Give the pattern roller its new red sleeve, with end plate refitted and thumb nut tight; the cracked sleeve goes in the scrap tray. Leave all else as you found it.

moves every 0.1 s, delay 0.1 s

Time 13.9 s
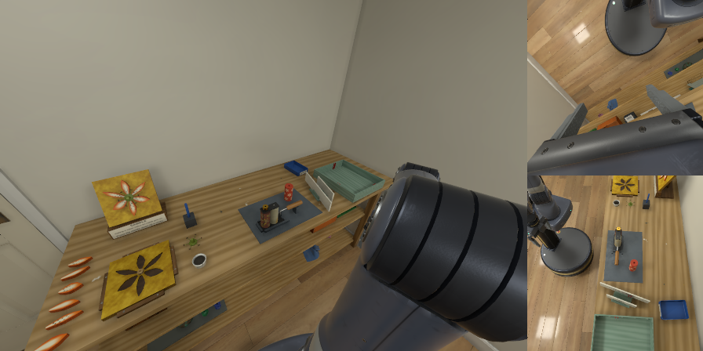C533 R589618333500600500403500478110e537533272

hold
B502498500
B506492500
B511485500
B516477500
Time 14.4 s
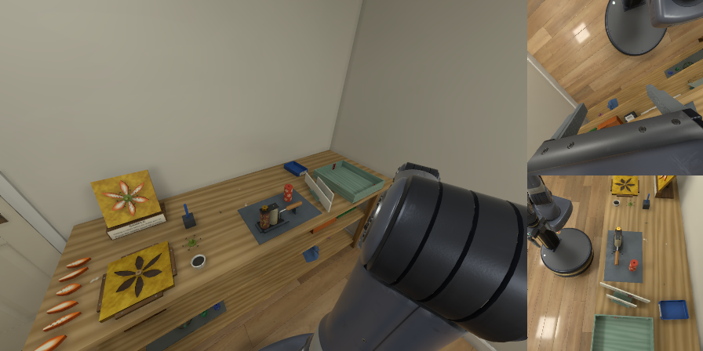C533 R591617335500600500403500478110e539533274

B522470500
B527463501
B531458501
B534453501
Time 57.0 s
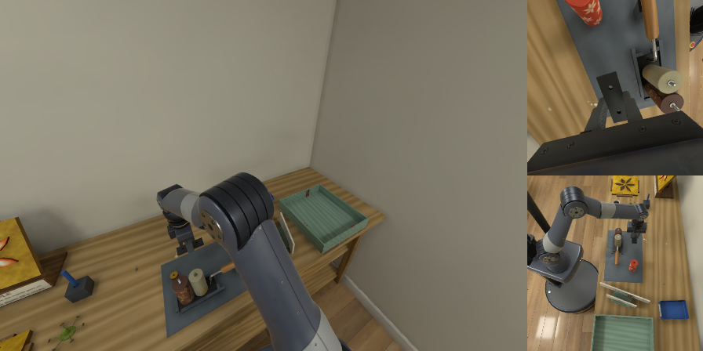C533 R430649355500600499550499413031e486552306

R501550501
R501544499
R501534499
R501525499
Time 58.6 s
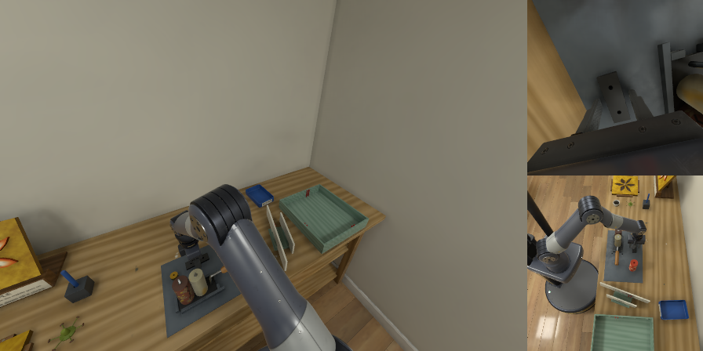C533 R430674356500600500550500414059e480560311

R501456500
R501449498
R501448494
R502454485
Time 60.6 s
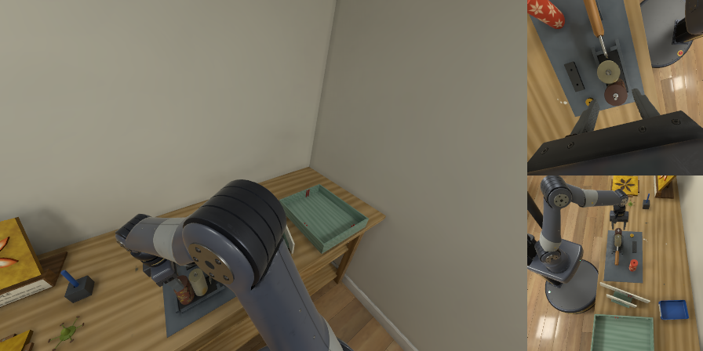C533 R434643322520597511550500413062e489542285

R503516502513500478500
R503520501510500485500
R503520501506500491500
R502517501
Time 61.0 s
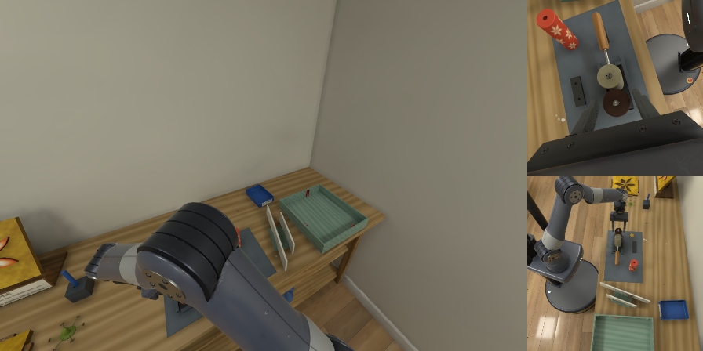C534 R434653322543587525550500413062e475553284

R501511500500500500472
R501504499
hold
hold
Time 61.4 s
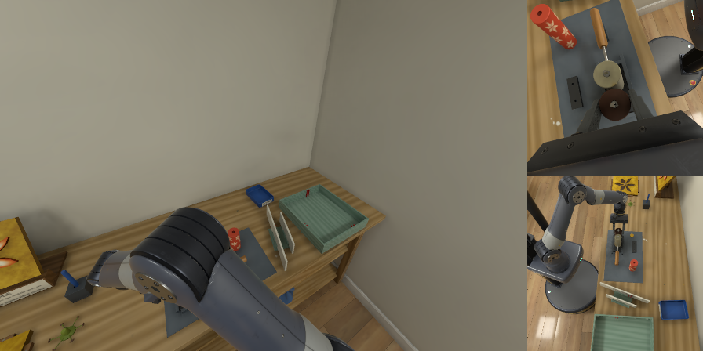C533 R435654323543587525550500413045e474552285

R501500500
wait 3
R501489500
R501477500
R501467500
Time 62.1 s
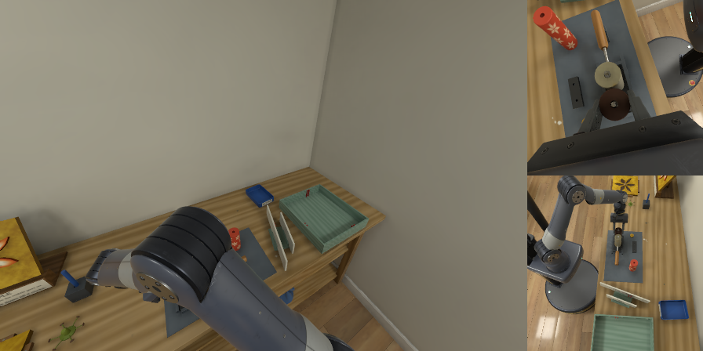C534 R434649322543587525550500414045e476552284

R501462500
R501460500
R501460499
R501462499
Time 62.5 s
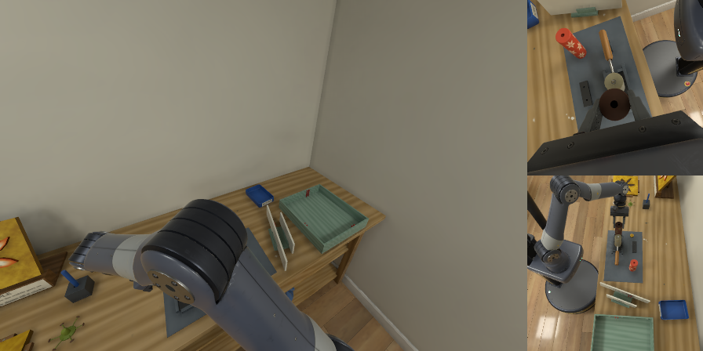C533 R435633323543587525550500413045e482546283

R502464502
R507472513500498500500
R513481525500496500500
R519490538500494500500
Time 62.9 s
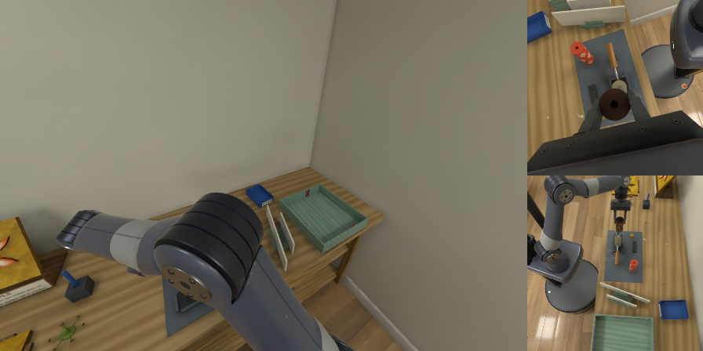C533 R436619330542587526553500415045e486541283

R523496547500493500500
R525499552501492500500
R525499551501491500500
R525499551501491500500
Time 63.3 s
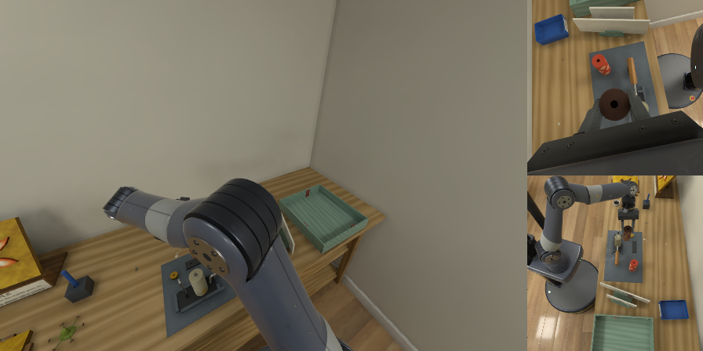C533 R446620350539587531562500422045e492542290

R525499551500492500500
R525500551500492500500
R524499551501491500500
R524499551501491500500
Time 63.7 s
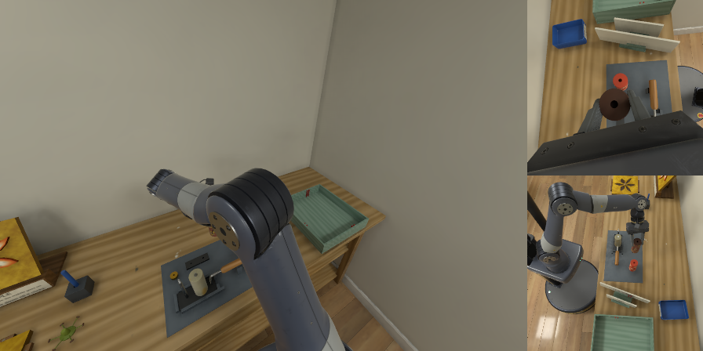C533 R457620372535587535571499430045e496542297

R525499551501491500500
R525499551501492500500
R524499551501492500500
R524500551500491500500
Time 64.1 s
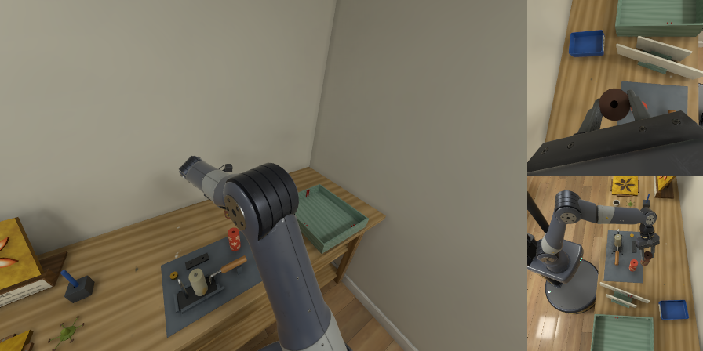C533 R467620395531587539580499439045e499545306

R525499551500491500500
R524499551501492501500
R523499550501492501500
R525499551501491500500
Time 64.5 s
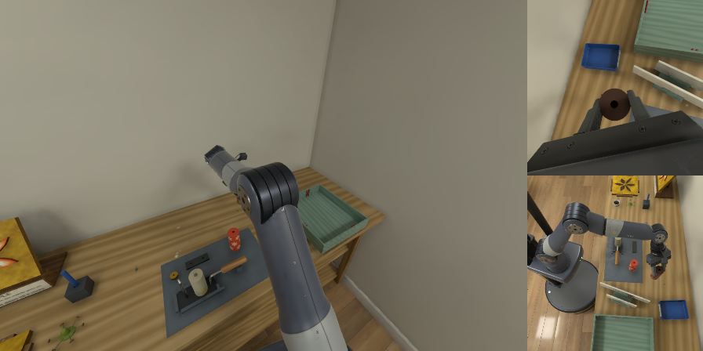C533 R477620417525587543587500450045e502552318

R524499550501491500500
R524499550500491500500
R524500550500492500500
R523507550501492500500
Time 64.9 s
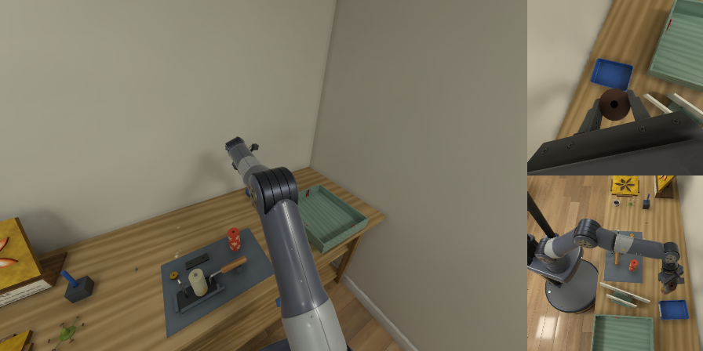C533 R488621439519587545592499462045e505564333

R519516546501491500500
R511528536501491500500
R504537525501492500500
R499535515501492500500
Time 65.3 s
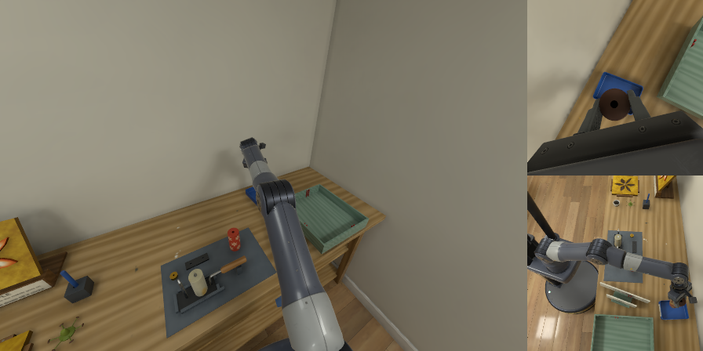C533 R493633455514587548596499474045e507582345

R498525508501492501500
R499513503
R500503500500498500500
hold
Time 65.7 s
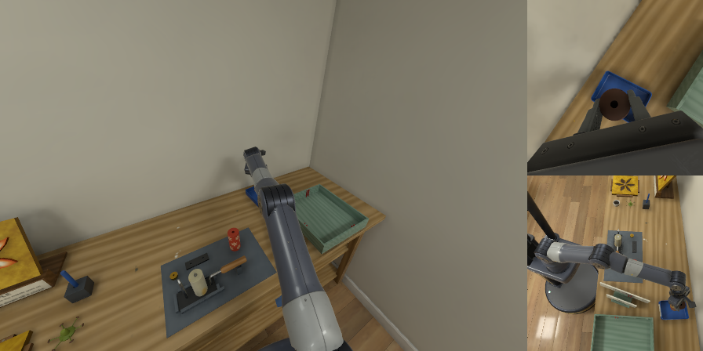C533 R492640458509587549598500482045e508584347

hold
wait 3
R500499498
hold
hold
